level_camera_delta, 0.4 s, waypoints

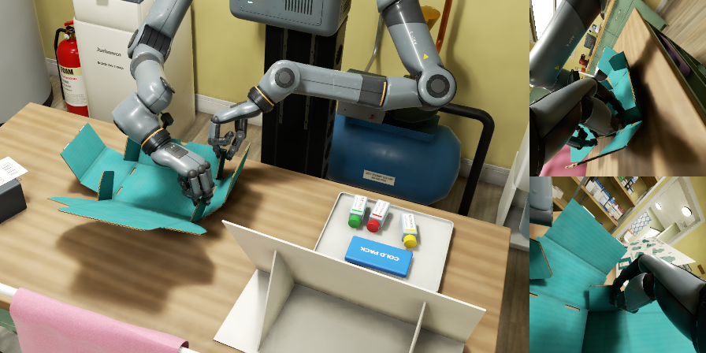R -104 926 1036, 23 93 -27, 82 -34 -46, 0, tips 17 36 124, 24 56 125, 6 44 75, -13 40 67. L -62 923 1192, -14 89 -43, 99 13 -4, 0, tips 17 -35 124, 24 -58 125, 6 -44 75, -13 -40 67. Base. Camera 1001, 2 64 77, 100 -3 0

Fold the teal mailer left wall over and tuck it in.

Rt502519493i498481491m500500497r500500497 L500500500t500493500i500506500m500500499r500500501
